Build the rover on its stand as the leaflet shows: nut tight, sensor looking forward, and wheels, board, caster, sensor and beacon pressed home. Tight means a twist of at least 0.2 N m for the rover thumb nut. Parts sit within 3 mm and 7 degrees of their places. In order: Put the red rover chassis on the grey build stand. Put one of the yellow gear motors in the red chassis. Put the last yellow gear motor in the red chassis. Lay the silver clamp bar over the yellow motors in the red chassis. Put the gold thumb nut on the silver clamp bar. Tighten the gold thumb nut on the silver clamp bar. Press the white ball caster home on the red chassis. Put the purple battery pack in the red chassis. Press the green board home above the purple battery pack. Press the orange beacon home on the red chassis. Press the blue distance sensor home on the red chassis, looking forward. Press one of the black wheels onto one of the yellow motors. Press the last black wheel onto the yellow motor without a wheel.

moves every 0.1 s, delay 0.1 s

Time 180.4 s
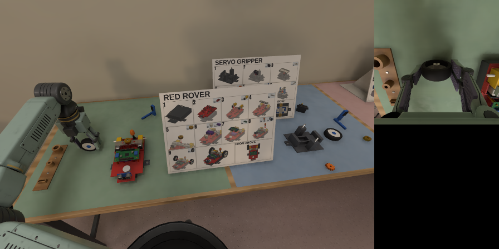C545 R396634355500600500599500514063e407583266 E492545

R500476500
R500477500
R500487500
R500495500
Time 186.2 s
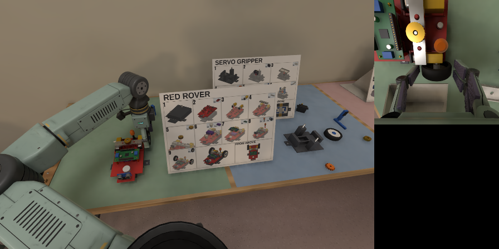C545 R456631363500600500486500599076e413574284 E492545

R500474499500500500504
R501458492501500501500
R502449483502500501500
R503444475504500501500
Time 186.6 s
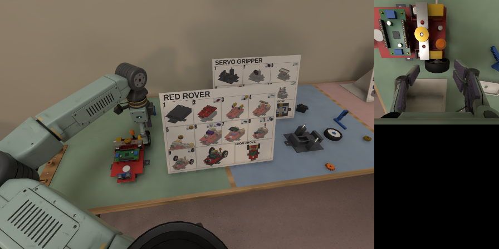C545 R456617361499600501486499599076e413566280 E492545

R504444471507500502500e497462467
R507446468510501504500e498461460
R512449466512502504500
R525457471512508503500
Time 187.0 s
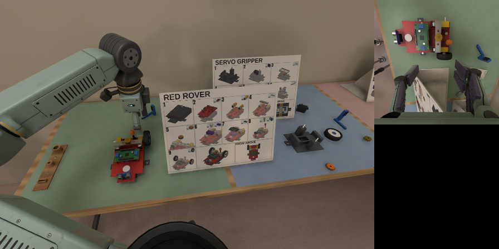C545 R459594348494599514487485598080e412551265 E492545

R540463476513513503500
R551472483511517503500
R559478488509520503500e507495525
R561483493507521502500e510496536
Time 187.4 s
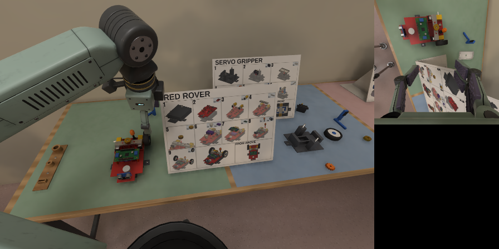C545 R476579339494594533508467594080e414546265 E492545

R564486496506523501500e515490538
R564488498504523501500e520486540
R565490499502523500500
R565493501502523500500e529492549
